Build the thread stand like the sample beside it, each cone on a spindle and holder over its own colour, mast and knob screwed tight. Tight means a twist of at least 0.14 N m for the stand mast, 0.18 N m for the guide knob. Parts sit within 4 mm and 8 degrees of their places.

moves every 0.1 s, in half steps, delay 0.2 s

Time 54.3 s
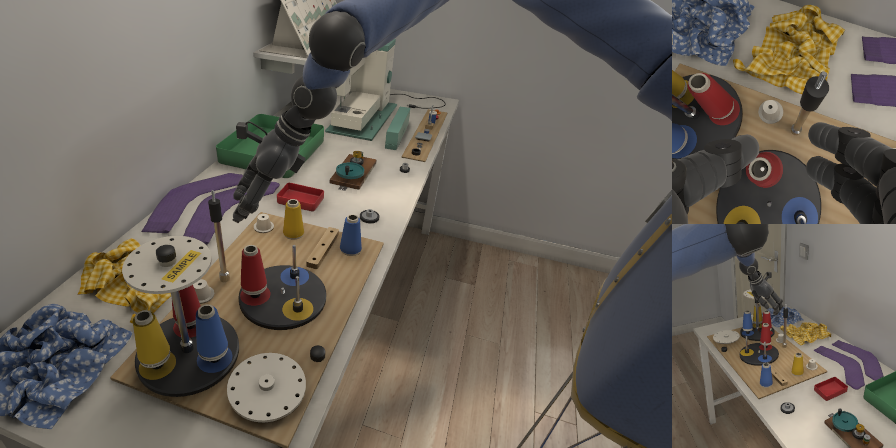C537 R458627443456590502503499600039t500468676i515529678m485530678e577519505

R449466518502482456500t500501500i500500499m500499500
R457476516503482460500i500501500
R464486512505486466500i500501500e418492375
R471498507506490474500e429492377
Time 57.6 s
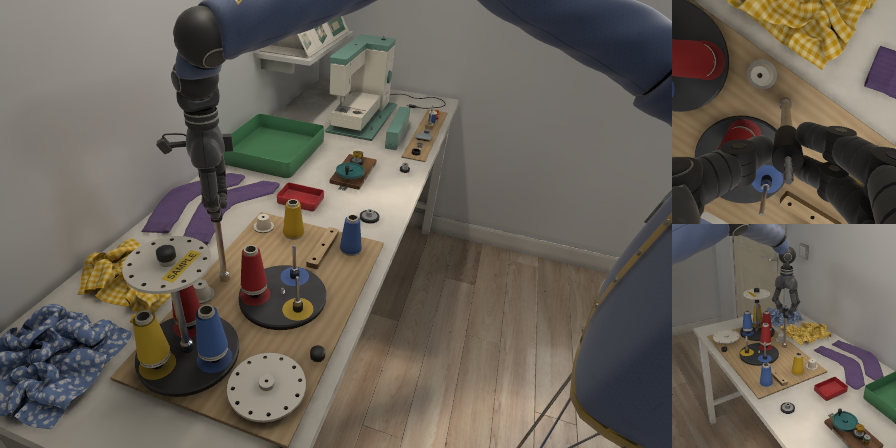C537 R444637449501600500483500599013t500482676i515518677m485517678e550519468

R501482496i500491497
R502468498
R503456497
R510458500
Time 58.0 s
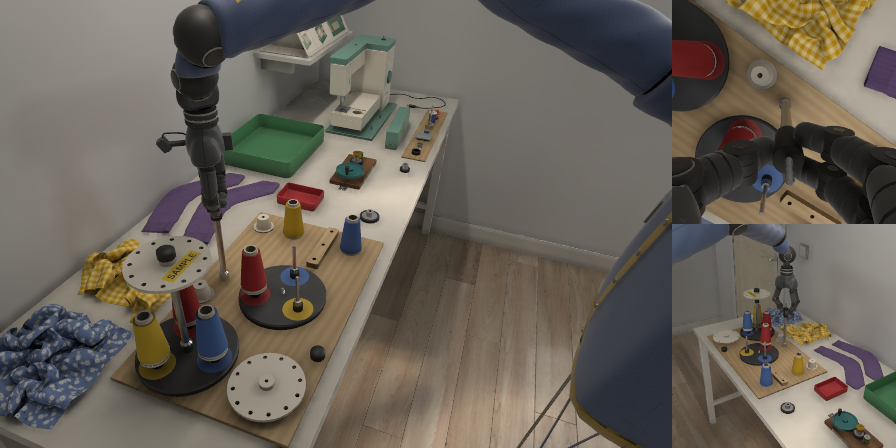C537 R444634449500600500483500599012t500482675i515517677m485516677e550517468

R532460505500496500500
R558464511500492500500
R588470509500486500500
R606480496500480500500
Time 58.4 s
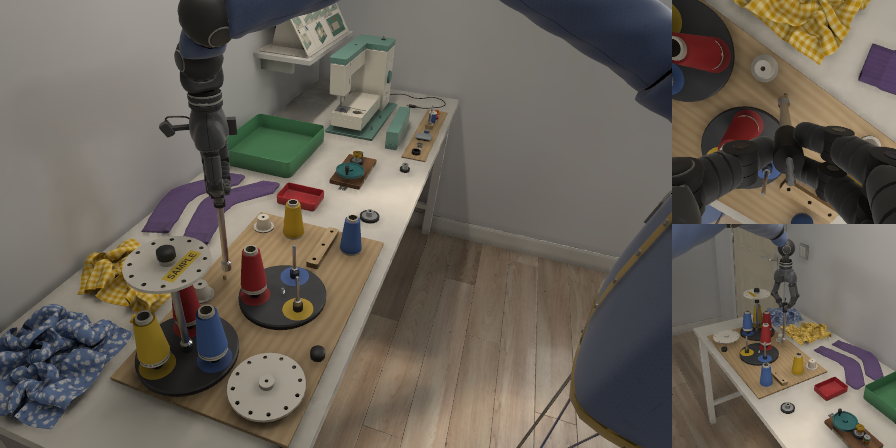C537 R450626450500600500480500598012t500482675i515517677m485516678e556510472

R607486473500474500500
R594494452500472498500
R573500434501472496500
R550502431499478496500
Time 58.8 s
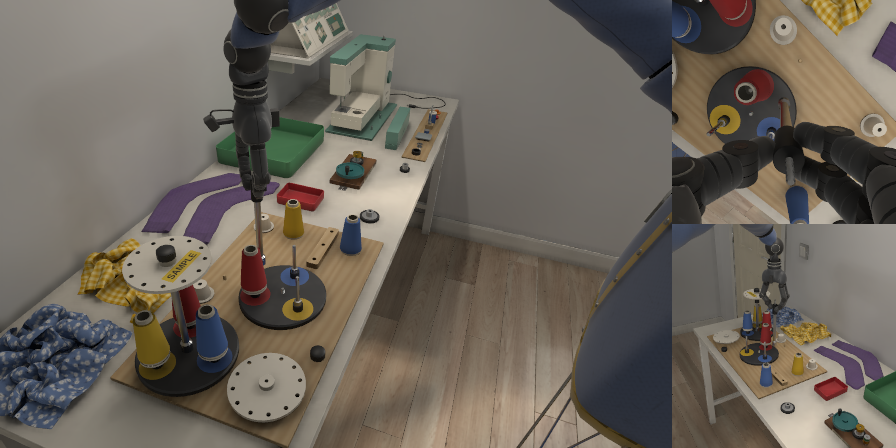C537 R469624448499600501466499594012t500482675i515517677m485516678e567503482

R528508444500484498500
R515514466500492498500
R505516485
R501512494
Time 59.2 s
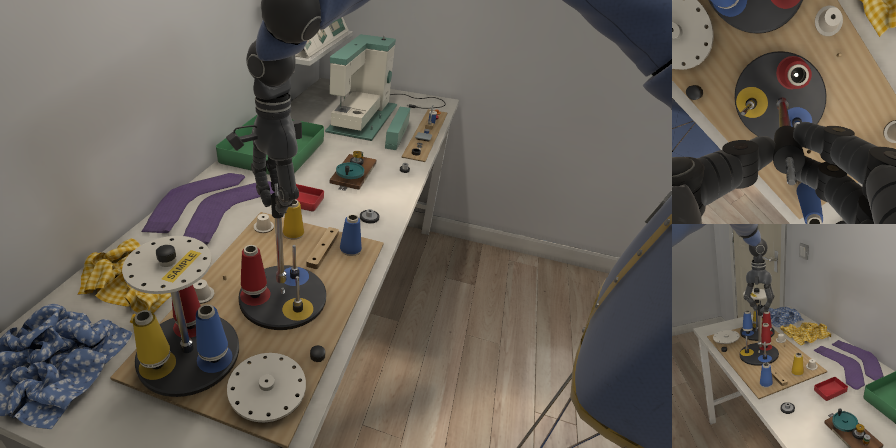C537 R478626436500600501453499588012t500482675i515517677m485516678e570500483

hold
R501498496
hold
hold
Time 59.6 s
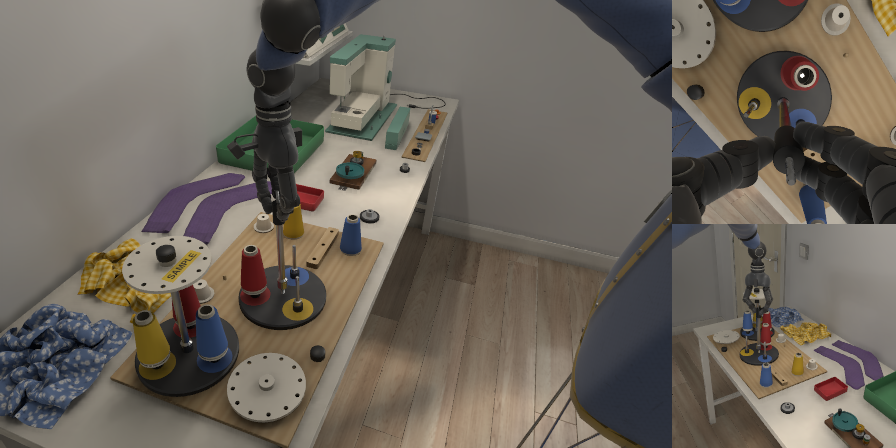C537 R479628435501600501453500588012t500482675i515517677m485516678e569501483

R500498498
R500500500
R500504502
R500504502
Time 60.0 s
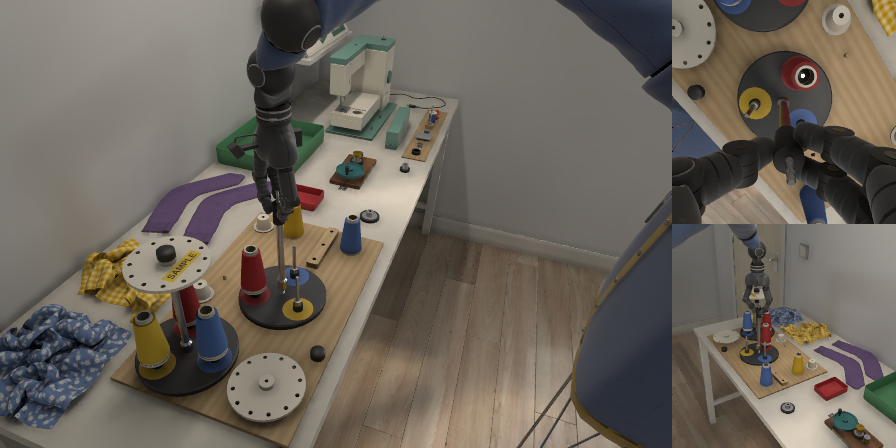C537 R479628435501600501453500588012t500482675i515517677m485516678e569501483

R500504500
R500504500
R502504498
R502504498
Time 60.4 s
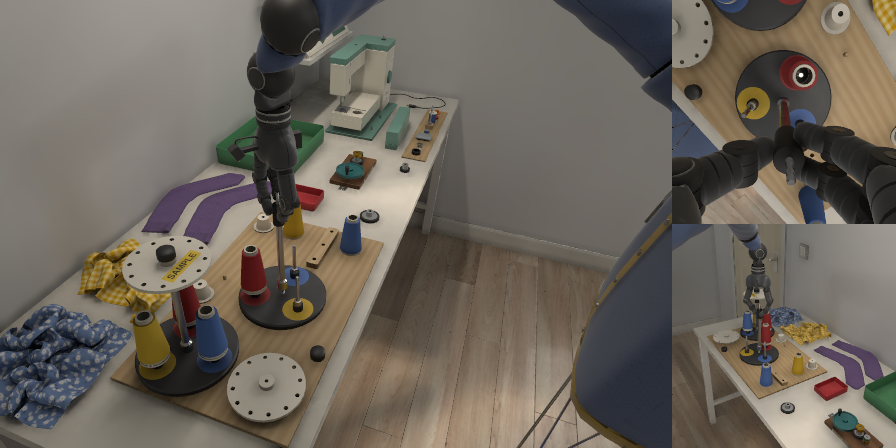C537 R479630436501600501453500588012t500482675i515517677m485516678e569502483

R502504498
R501506496
R503506493502500502500
R502506491
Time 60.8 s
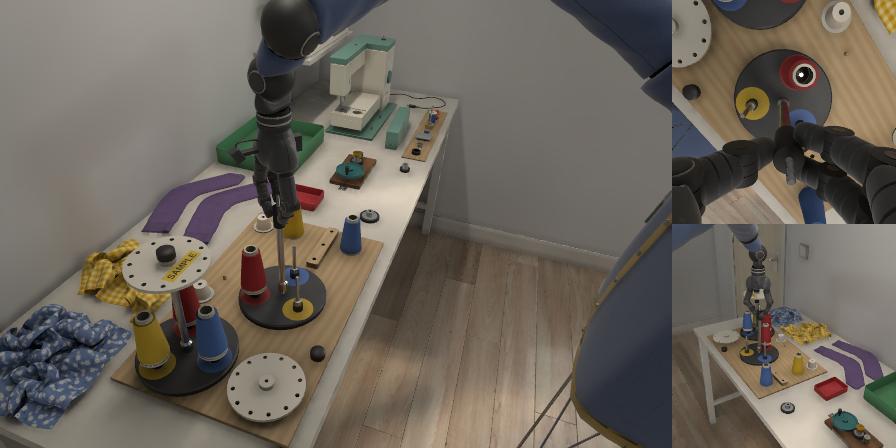C537 R479631436501600501453500588012t500482675i515517677m485516678e568503483

R502504491504500501500
hold
R500496498500500500500
hold
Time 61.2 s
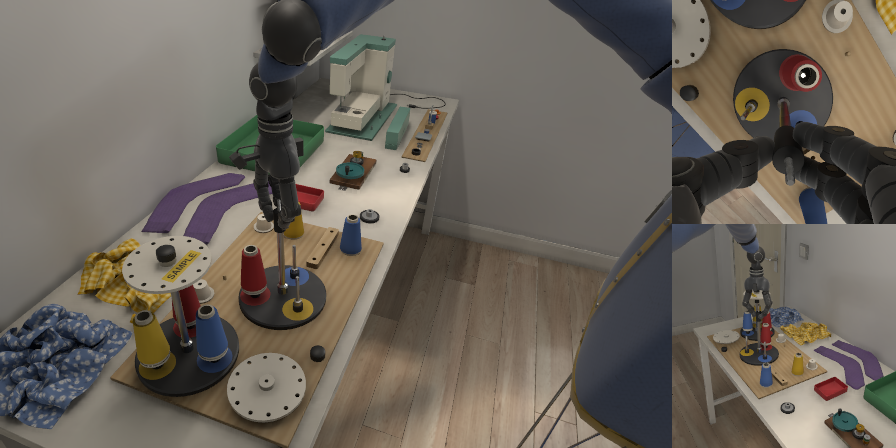C537 R479633435500600503453497588012t500482675i515517677m485516678e567503483

hold
hold
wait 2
R500496498500522500500
R499496496500550500500i500491497m500489496
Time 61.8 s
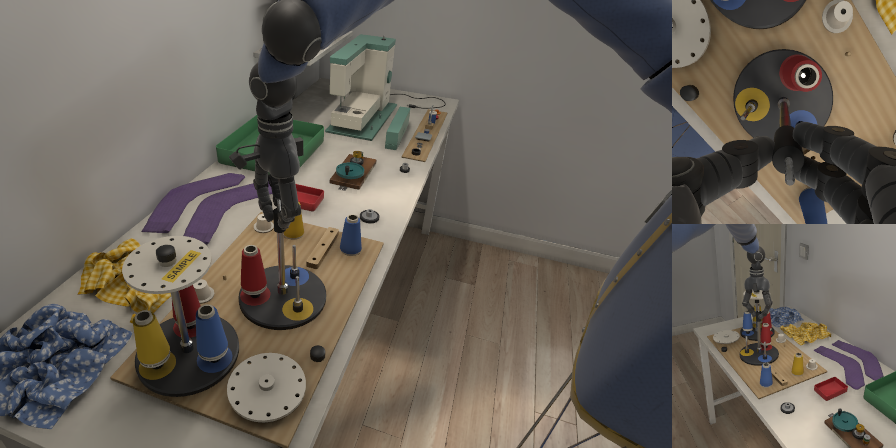C537 R479633435500600502453498588012t500482675i515516677m485516678e567503483

R497496497500578500500
R497496497502596502500
R497496497502606502500
R496496499500608500500
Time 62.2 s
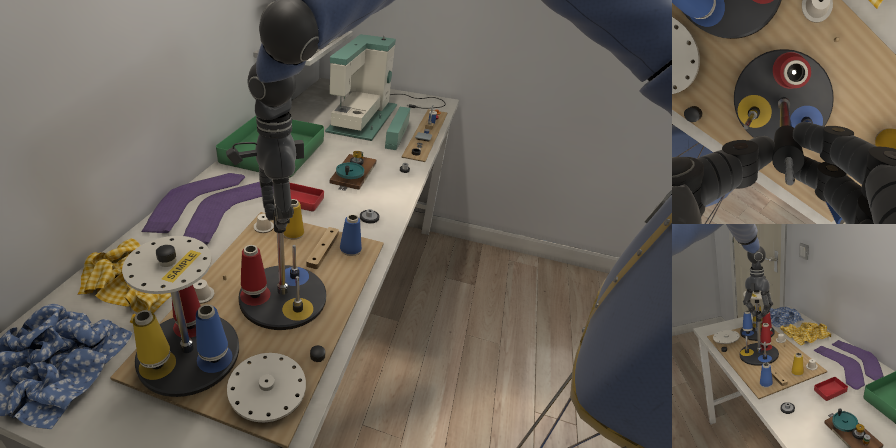C537 R479633435501600502492498600012t500482676i515516677m485516678e566509486

R496496499500606500500
R496496499500606500500e494538518
R498496498500606500500
R498496500500604500500
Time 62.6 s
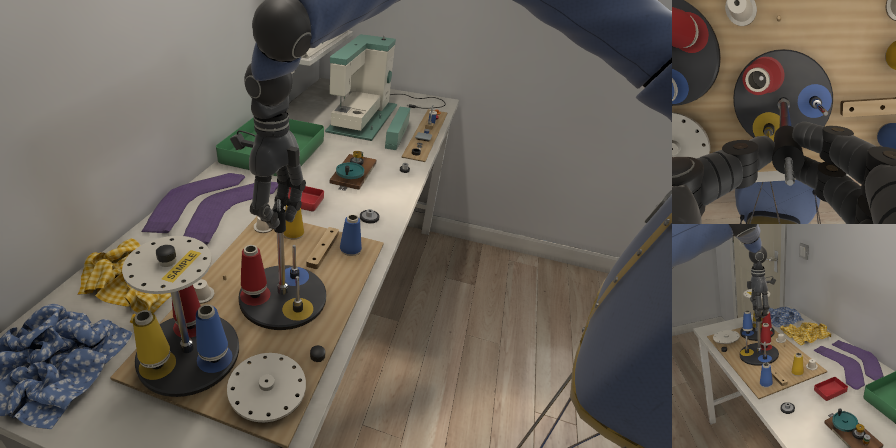C537 R478633435502600501556498583012t500482676i515516677m485516678e565516490

R498496500502602500500
R498496500502602502500
R498496500500602502500e500530516
R500496500500602500500
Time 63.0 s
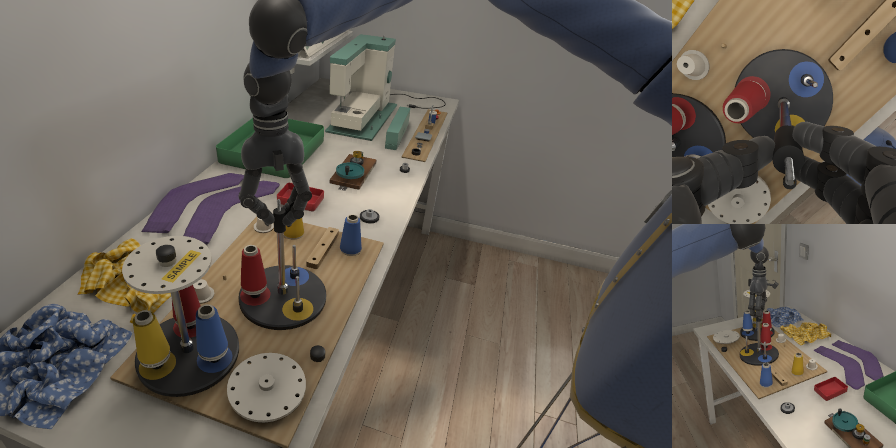C537 R478633435502600499597498522012t500482675i515516677m485516678e565523494

R500496500500598500500
R500496500500592500500
R500496500500590500500e505498505
R502496500500590500500e504488499
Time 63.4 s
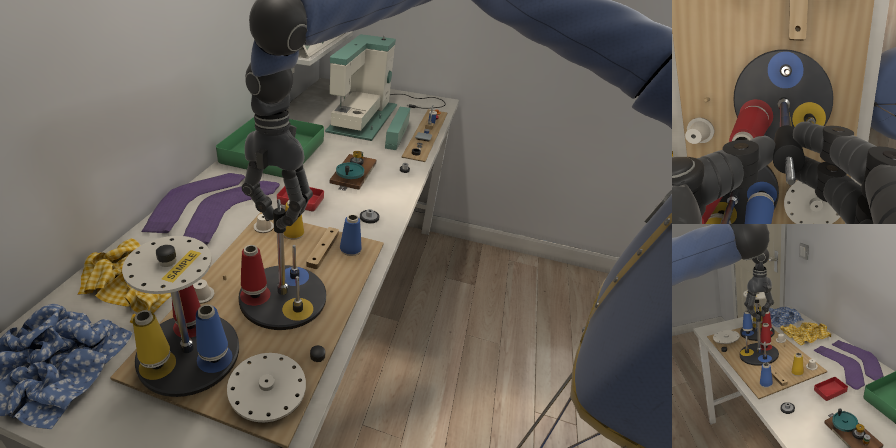C537 R478633436501600498588498452012t500482675i515517677m485516678e565529497

R502494498502590502500
R502496498502588502500
R502496498500588500500e501506504
R502496498500592500500e503486497
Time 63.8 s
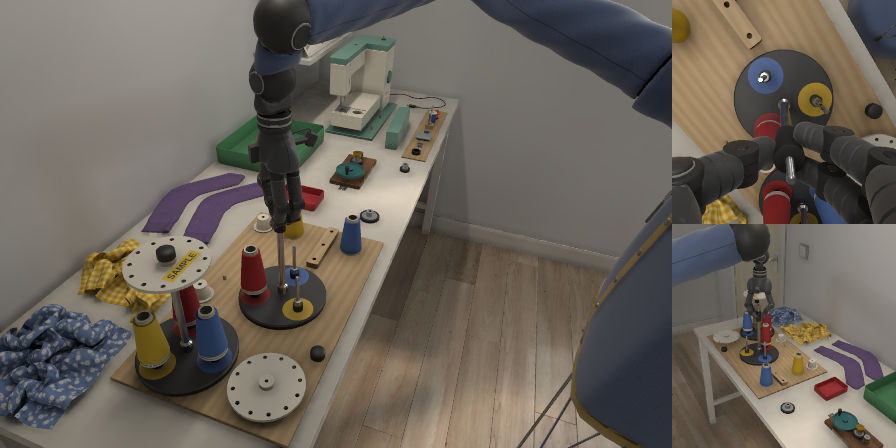C537 R478633436499600498534499406012t500483675i515517677m485516678e566531499

R502496498500598500500
R502494498500598502500e499514504
R502496498500594502500e500496498
R501496496500592500500e501484494
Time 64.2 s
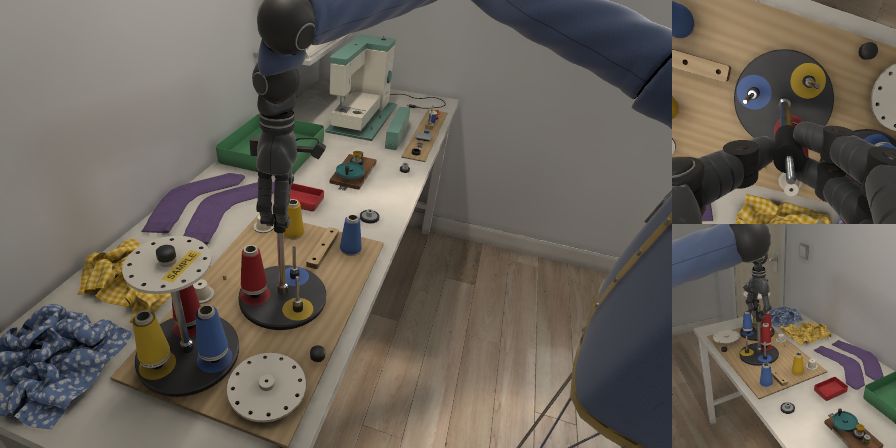C537 R479633437498600499467498406011t500482675i515517677m485516678e567531500

R501496496500590500500
R501496496500590500500e496508499
R501496496500588500500e498486490
R501496496500590500500e495486489
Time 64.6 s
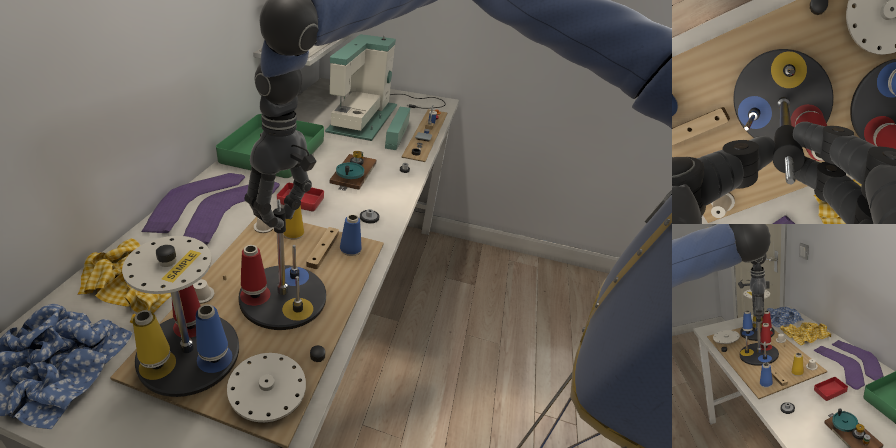C537 R479633436498600500421498439011t500482676i515517677m485516678e567530499

R501496494500586500500e494494491
R499496496500574500500e498472484
R499496496502558500500t500508497i500494498m500493497e502448475
R499496496502534502500t500502499i500499499m500499499e502452475
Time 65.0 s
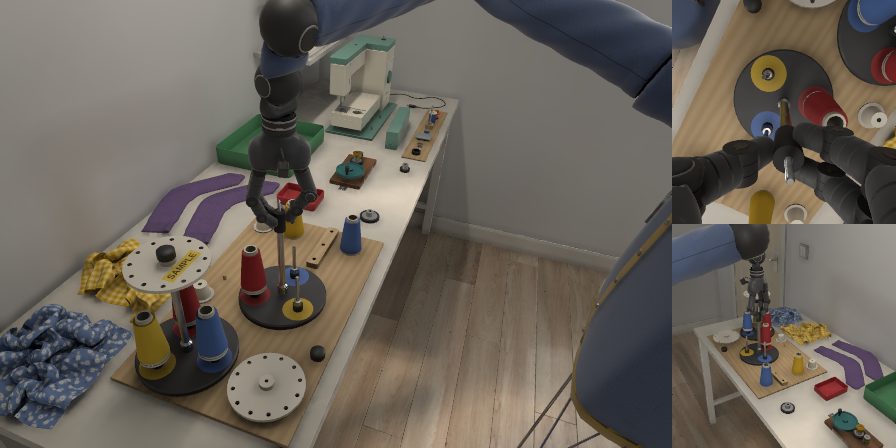C537 R479633436498600501400498504011t500482676i515516677m485515678e566526497

R500496498500506502500t500499500i500501500m500501500e504458481
R502498500500472500500t500498500i500503500m500503500e507462484
R502498500500442500500t500497500i500504500m500504500
R500498500500418500500t500495500i500506500m500508500e506474488
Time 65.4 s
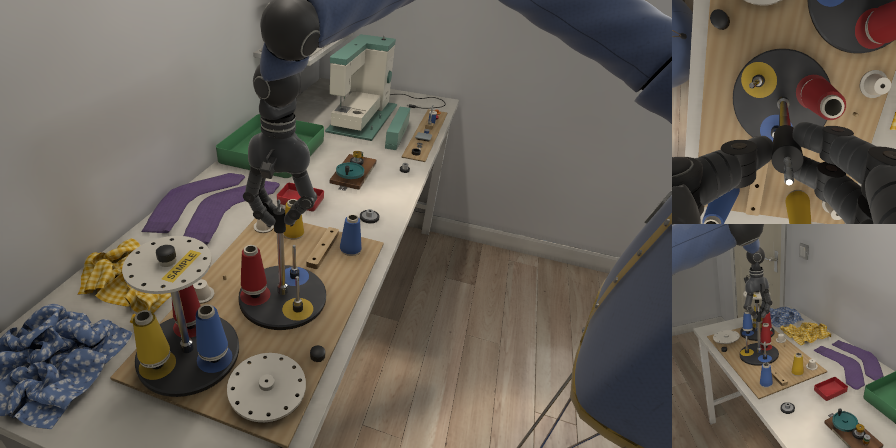C537 R479633436498600502402498522015t500480676i515517677m485516678e567516493

R500498500500406500500t500495500i500506500
R500496500500406498500i500505501
R500496500500410498500
R500498498500408500500
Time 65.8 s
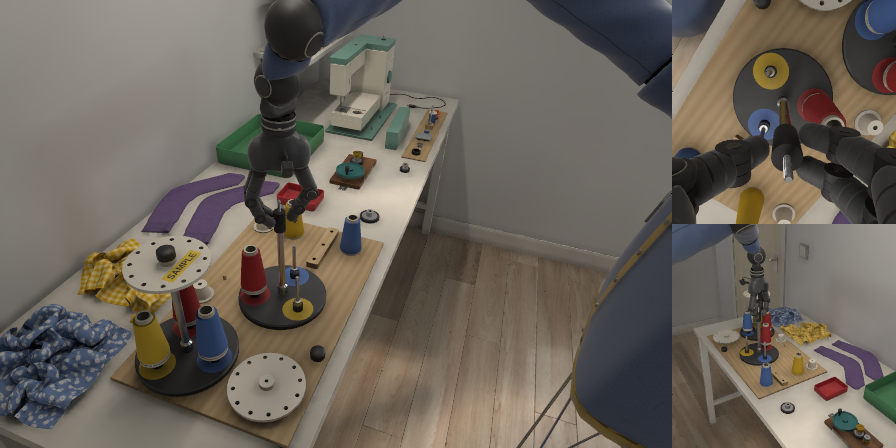C537 R479633436498600501404498472024t500476676i515522677m485522678e568512491

R498498498500404500500
R498498498500400500500
R498498498500398500500e498472474
R498498498502398500500t500500501
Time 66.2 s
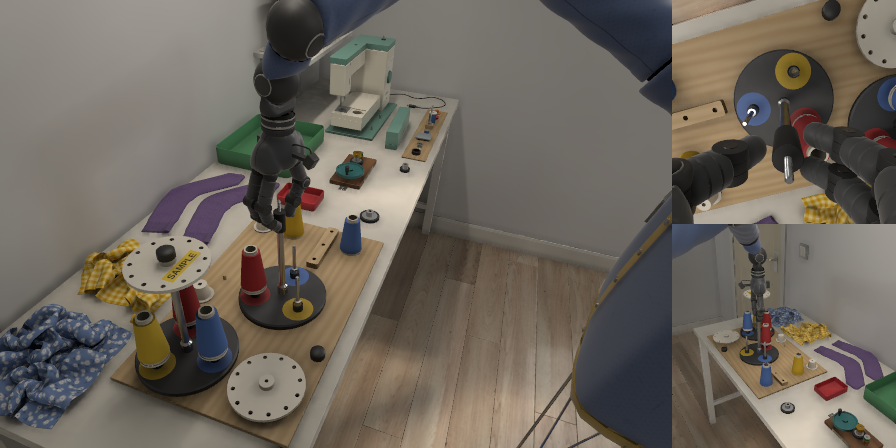C537 R479633437498600499450499414028t500474676i515525678m485525678e569506487

R497496497502394500500e495466462
R497498497500392500500
R499498496500392500500e497466462
R499498496500392500500
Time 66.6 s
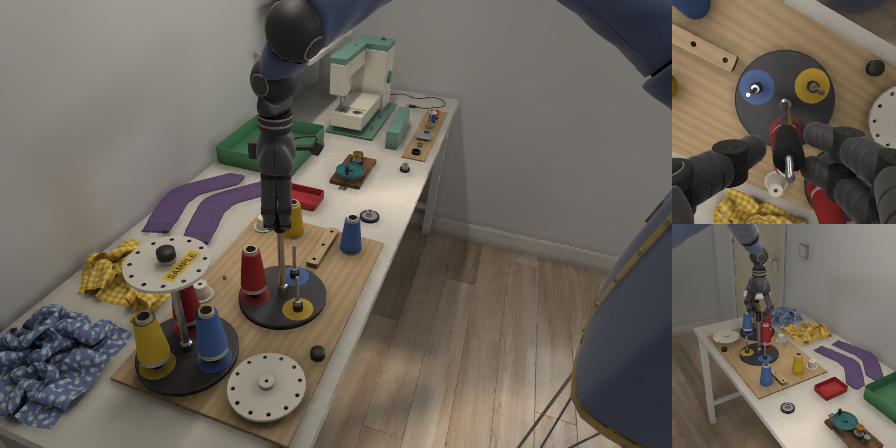C537 R478633437500600499522499403028t500474677i515525678m485525678e569498480

R499496494500394500500e495464452
R499498494500394500500
R501498494500392500500
R501498496500392500500e497470449
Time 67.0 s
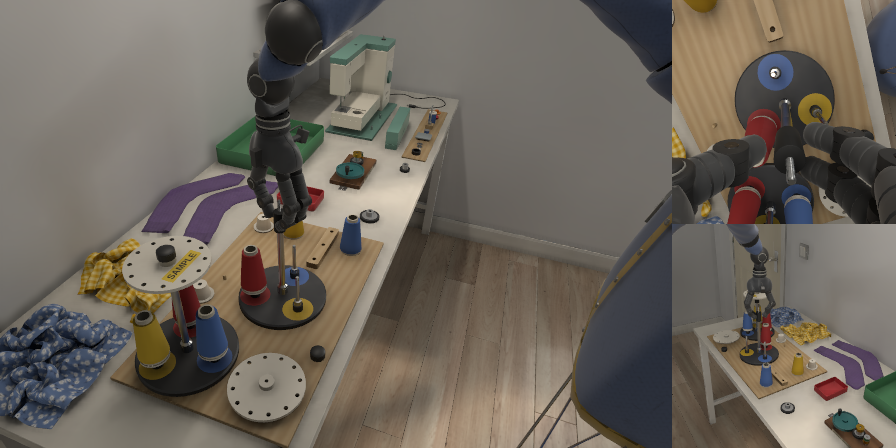C537 R478633436500600499579499438028t500474677i515525678m485525678e569492473

R501498496500392502500
R503496493500392502500
R503496495500394500500e498472447
R503498495500394500500
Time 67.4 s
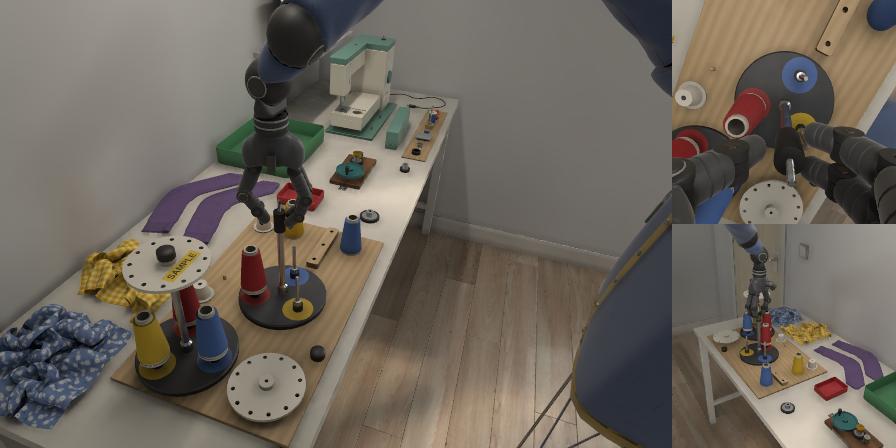C537 R478633435501600500598499521028t500474677i515525678m485525678e569483460

R503498495500392500500
R503498495500394500500e496480446
R503498497498398500500
R504498499498402500500e498490466
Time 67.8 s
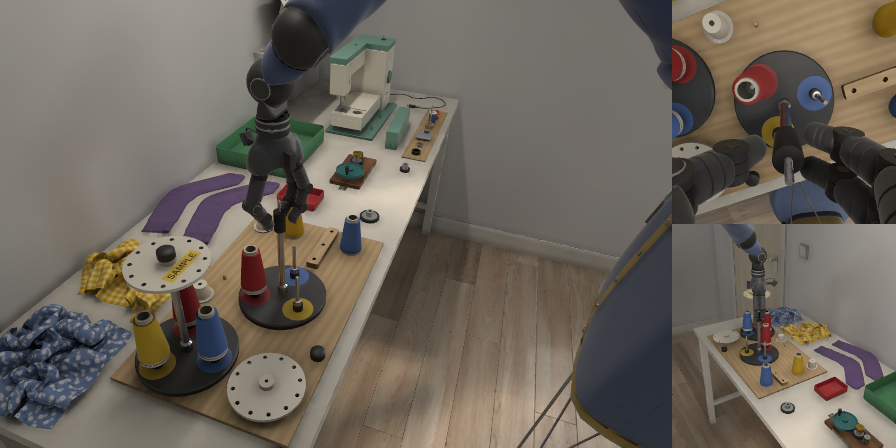C537 R478633435501600501563499577028t500474677i515525678m485525678e569478451

R504498499498402500500e496498484
R504498499500404500500t500505500i500496500m500497501e497504503
R504496499500418500500t500511500i500488500m500489501e498512529
R503498497500436500500t500505498i500497499m500498499e498518546
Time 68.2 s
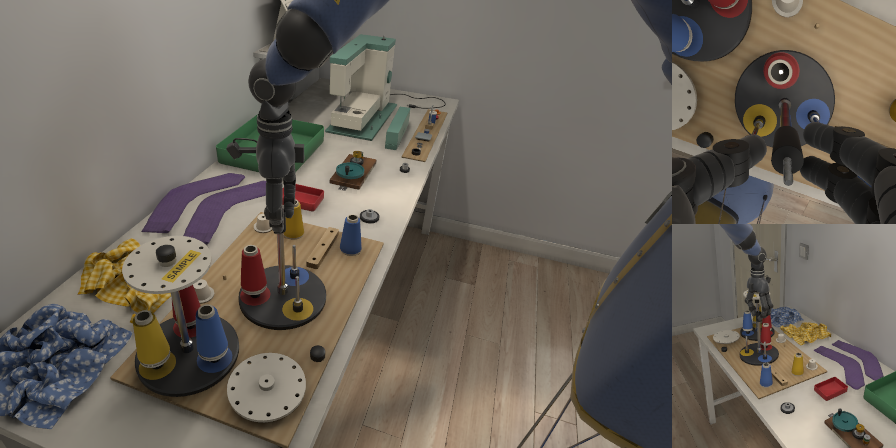C537 R479633435500600500487500599028t500474677i515525678m485525678e569475443

R502498498500464500500t500503500i500497500m500497500
R500498498500486500500t500503499i500498499m500498499
Rt500509498i500493499m500493499
Rt500513495i500490497m500489497
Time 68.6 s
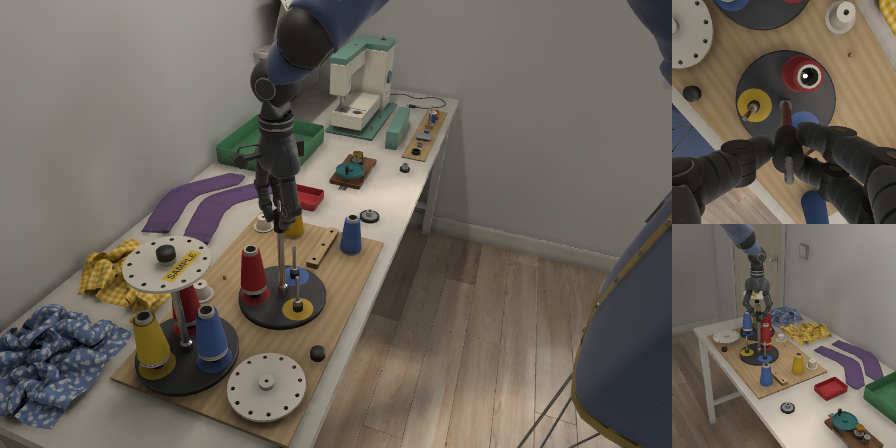C537 R479633435500600500452500587017t500480676i515520678m485520678e570476448

Rt500508497i500494498m500494498
Rt500509496i500493497m500494498
Rt500511496i500492497m500494498
R498496498
Rm500493498
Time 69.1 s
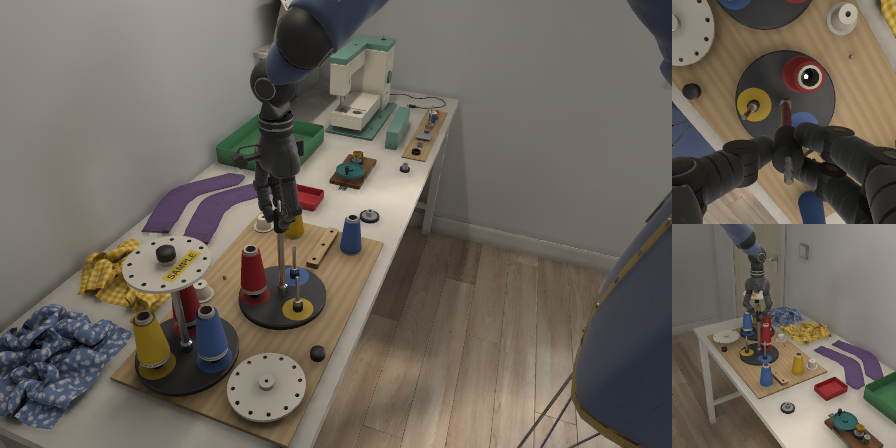C537 R479633435500600500451500587012t500482677i515517678m485516678e570476448

Rt500513495i500491497m500492497
Rt500515494i500490497m500491497
Rt500516493i500489496m500490496
R500496498500514500500e497520531
R497496497500536500500e497540577
R495496497500562502500e495568614
R496496499500588502500e494570606
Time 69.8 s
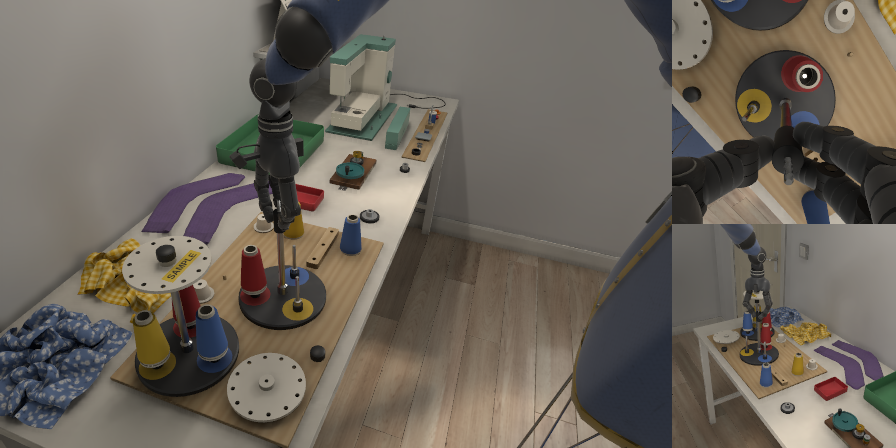C537 R479633435500600500460500592011t500482676i515517678m485515677e570480455

R496496499500604500500
R495496497502610500500
R493496497502610500500
R493496497500608500500
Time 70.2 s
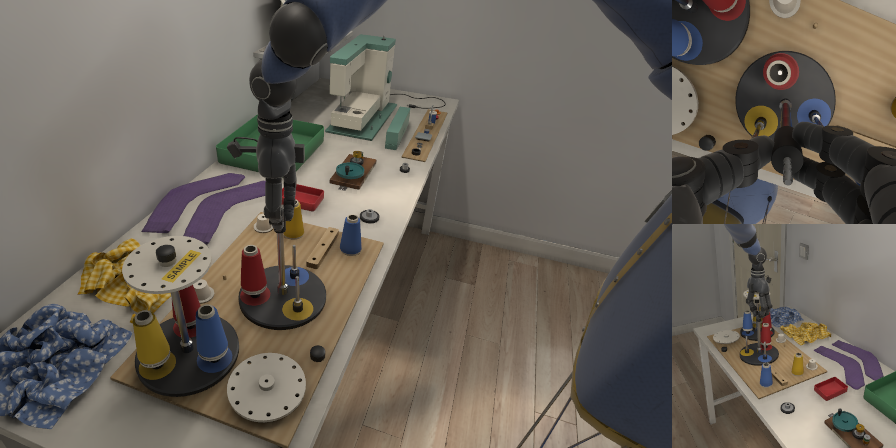C537 R478633435500600500527500596011t500482676i515516678m485515677e569491472

R496496499500608502500
R496494501500608502500e493542532
R496494501500610500500
R496494501500610500500
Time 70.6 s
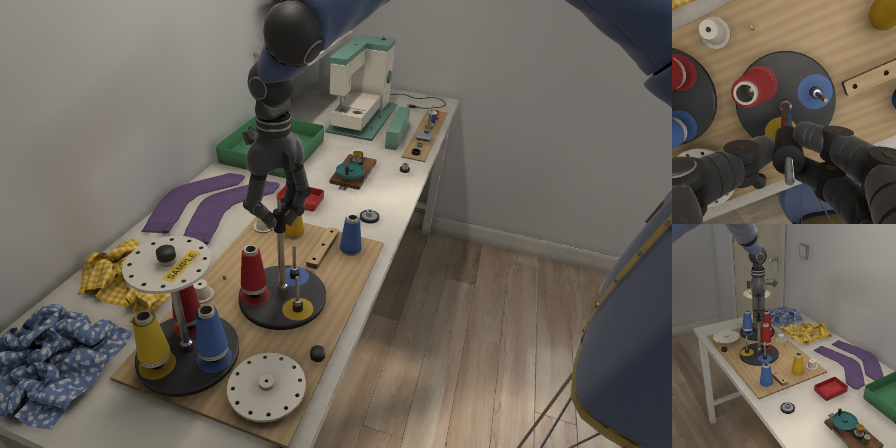C537 R478633435500600500587500550011t500482676i515517678m485516677e568500480

R496494501502610500500
R498494502502610500500e493538524
R498494502500604502500e496526517
R500494500500598502500e497520513
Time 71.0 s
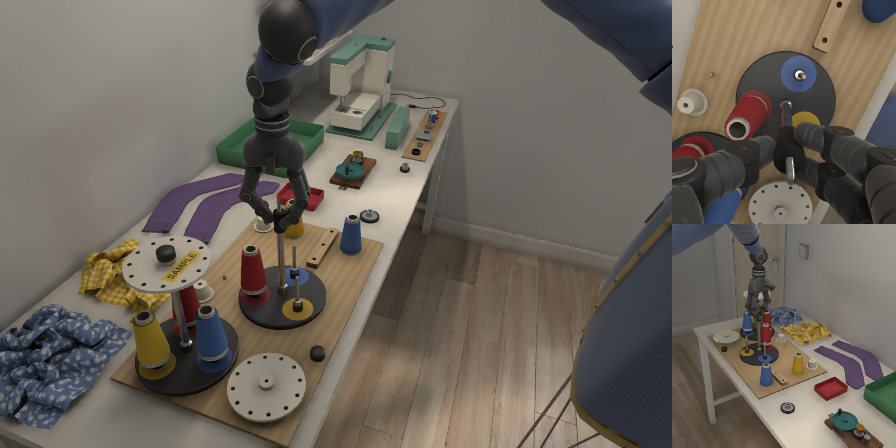C537 R478633436500600500599500484011t500483676i515517678m485516678e567507485

R500494500500594502500
R500494500500596500500
R500494500500600500500e494534518
R500494500502604500500
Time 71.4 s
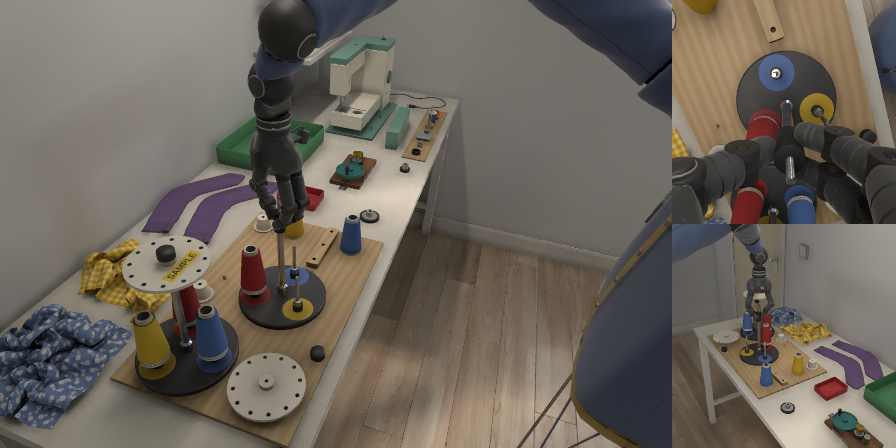C537 R478633436500600500565500424011t500483676i515518678m485516678e567511489

R502494498502604500500t500514494i500487495
R502494498500604502500e495536515
R502494498500604502500
R502494498500604500500
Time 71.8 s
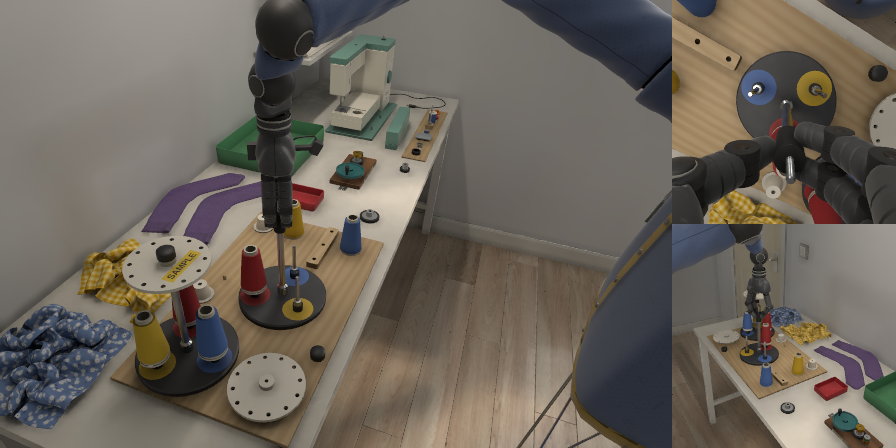C537 R478633437500600500489500401011t500483676i515518678m485516678e567520494

R499494496500604500500e492532510
R499494496500604500500
R499494496502604500500
R499494496500602500500e493528506
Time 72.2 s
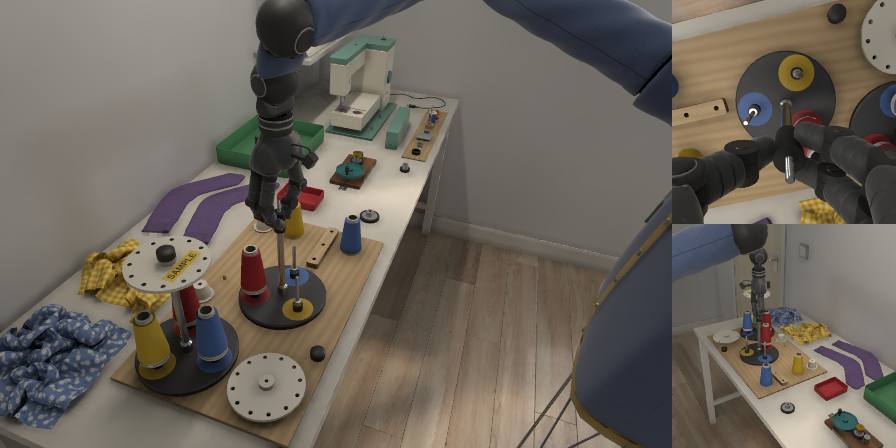C537 R479633437500600500432500427011t500483676i515517678m485516677e566525497

R499494494500596502500e498502498
R499494494500588502500e502476489
R499494494500578500500e503450477
R499494496500560500500t500510496i500493497m500494498e504442472
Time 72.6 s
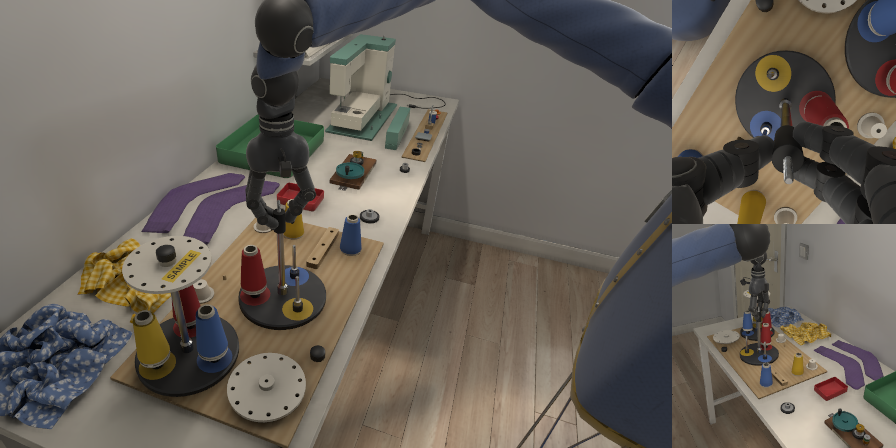C537 R479634436500600500400500496011t500482676i515516678m485515677e566527497

R497494497500534500500t500503499i500498499m500499499e503454477
R498494498500506502500t500499500i500501500m500501500
R500494498500474500500t500498500i500503500m500503500e502480489
R500496500500446500500t500498499i500504500m500504500
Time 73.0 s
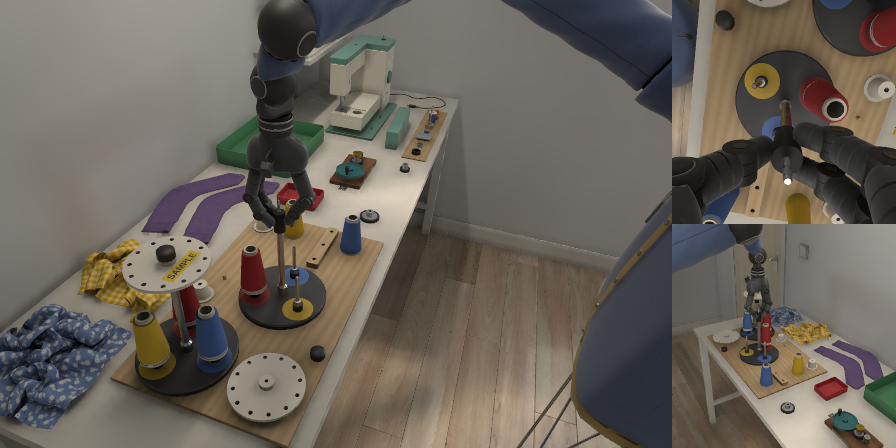C537 R479633436500600500403500522014t500480677i515517678m485515677e567518493

R500498500500420500500t500496499i500506500m500507500e502472483
R500498498500404500500t500494499i500506500m500507500
R500498498500398500500t500495500m500506501
R500496500500398500500t500498500e503468479
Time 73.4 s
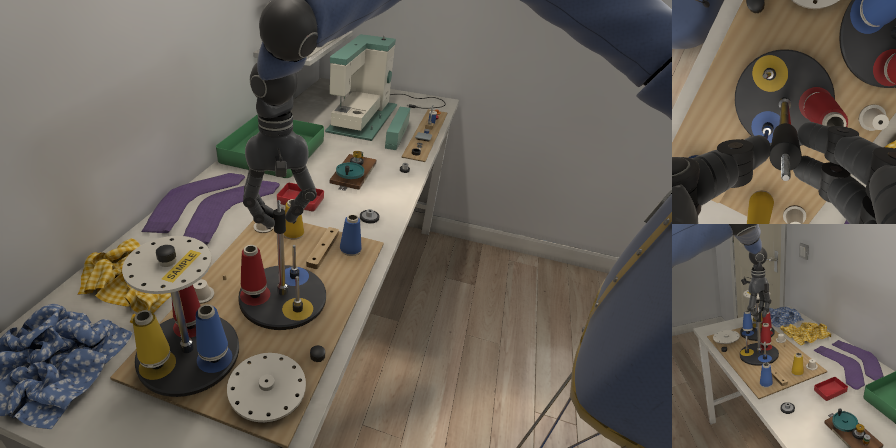C537 R479633436500600500402500480022t500477676i515522678m485520677e567514491

R500498500500396500500
R498496498500394500500e502464471
R497498497500392500500
R497498497500392500500e498464466
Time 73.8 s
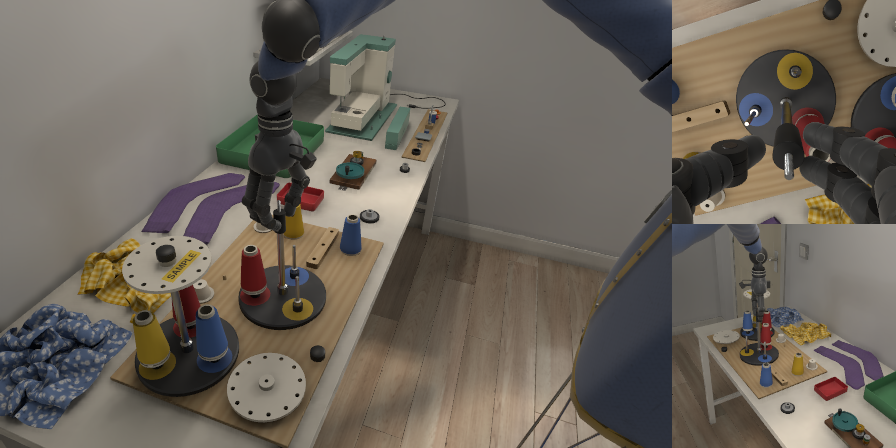C537 R479633437500600500450500414029t500473676i515525678m485525678e568504485

R498498498500392500500
R497496497500392500500e497466462
R497498497500394500500
R499498496500394500500e498468457
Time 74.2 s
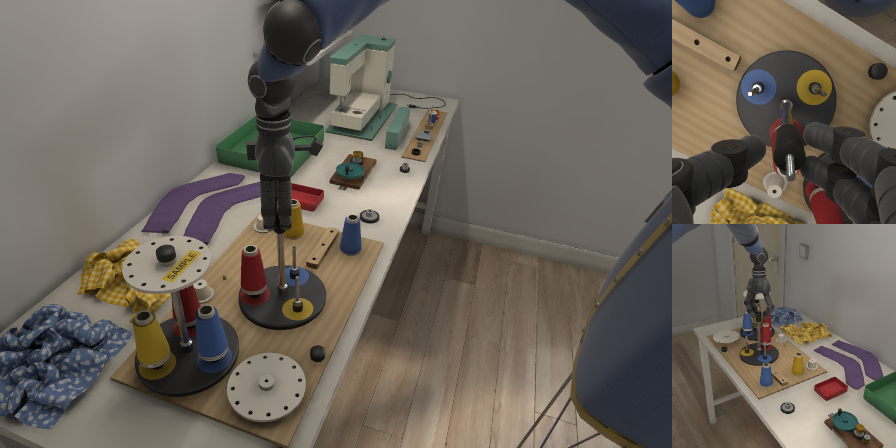C537 R478633437500600500515500401029t500474676i515525678m485525678e568498479

R499498496500392500500
R499496494500392500500e498468455
R501498494500392500500
R501498494500394500500e498470453
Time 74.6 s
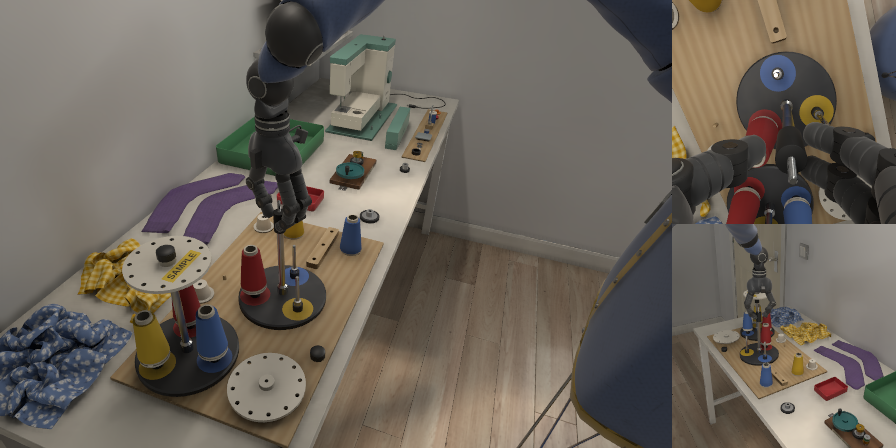C537 R477633436500600500586500448029t500474676i515525678m485525678e569489468

R503498493500394500500
R501496496500392500500e499472449
R503498495500392500500
R501498496498394500500e496478448
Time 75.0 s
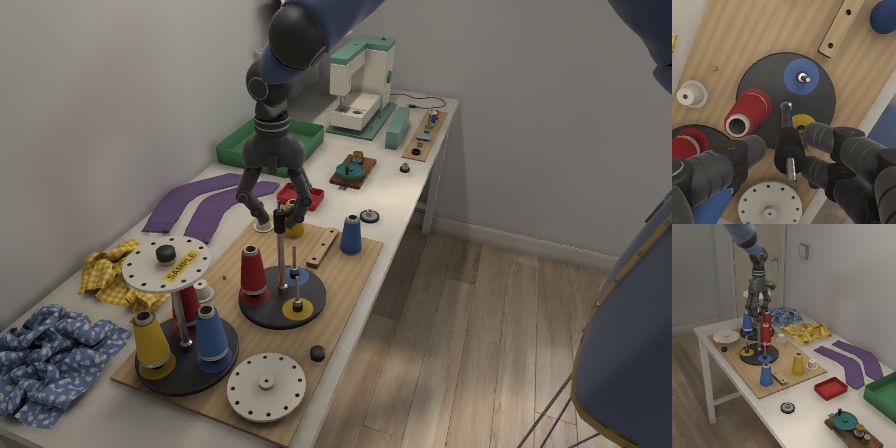C537 R477633435500600501597500523029t500474676i515525678m485525678e569482457

R503498495498394500500
R503496497500394500500
R505498497500396500500
R503498497500400500500e496498481
